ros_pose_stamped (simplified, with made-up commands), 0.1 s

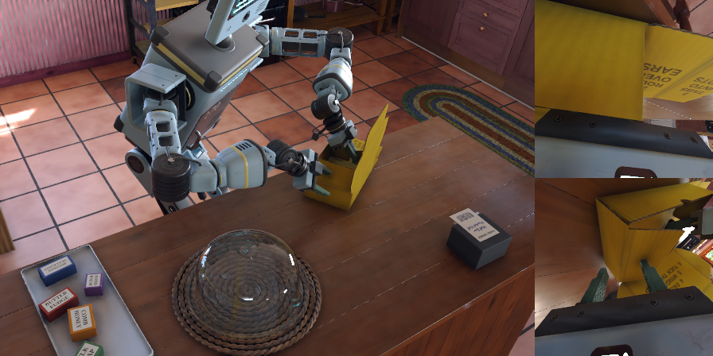R 561 -147 85, 48 57 -67, -31 82 48, 57. L 582 90 25, 64 0 -77, 3 100 2, 3. Base. Camera 937 -1363 1104, -33 71 -63, 89 45 5
right_pose: {position: {x: 0.5613, y: -0.1466, z: 0.0848}, orientation: {x: -0.077, y: 0.911, z: 0.287, w: 0.286}}
right_gripper: {position: 0.0574}
left_pose: {position: {x: 0.5824, y: 0.0897, z: 0.0254}, orientation: {x: 0.020, y: 0.941, z: 0.005, w: 0.339}}
left_gripper: {position: 0.0028}
base: {forward: 0.0000, left: 0.0000, turn_left: 0.000}

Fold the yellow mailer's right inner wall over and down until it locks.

right_pose: {position: {x: 0.5640, y: -0.1351, z: 0.0796}, orientation: {x: -0.056, y: 0.930, z: 0.214, w: 0.292}}
right_gripper: {position: 0.0535}
left_pose: {position: {x: 0.5823, y: 0.0908, z: 0.0169}, orientation: {x: 0.031, y: 0.940, z: 0.007, w: 0.340}}
left_gripper: {position: 0.0004}
base: {forward: 0.0000, left: 0.0002, turn_left: 0.000}
